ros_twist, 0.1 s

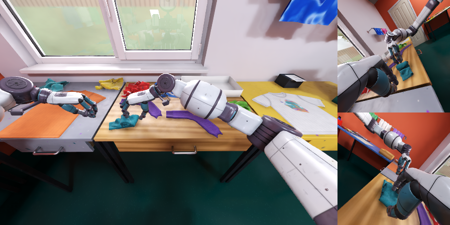R 699 185 810, -2 33 -94, -5 94 33, 51, tips 21 22 153, 30 94 154, 6 94 154. L 691 401 826, 12 -34 -93, -29 88 -36, 0, tips 19 -52 152, 31 -65 155, 6 -65 154. Base. Head 0 42. Camera 265 0 1223, 74 0 -67, 0 -100 0

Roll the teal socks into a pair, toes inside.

right_twist: {linear: {x: -0.010, y: 0.048, z: 0.022}, angular: {x: -0.24, y: -0.01, z: 0.10}}
right_gripper: {position: 0.051}
right_thumb: {thumb_x: 0.000, thumb_y: 0.000, thumb_z: 0.000}
right_index: {index_x: 0.000, index_y: 0.000, index_z: 0.000}
right_middle: {middle_x: 0.000, middle_y: 0.000, middle_z: 0.000}
left_twist: {linear: {x: 0.000, y: 0.000, z: 0.000}, angular: {x: 0.00, y: 0.00, z: 0.00}}
left_gripper: {position: 0.000}
left_thumb: {thumb_x: 0.000, thumb_y: 0.000, thumb_z: 0.000}
left_index: {index_x: 0.000, index_y: 0.000, index_z: 0.000}
left_middle: {middle_x: 0.000, middle_y: 0.000, middle_z: 0.000}
cmd_vel: {linear: {x: 0.000, y: 0.000}, angular: {z: 0.00}}
head: {pan: 0.00, tilt: 0.00}
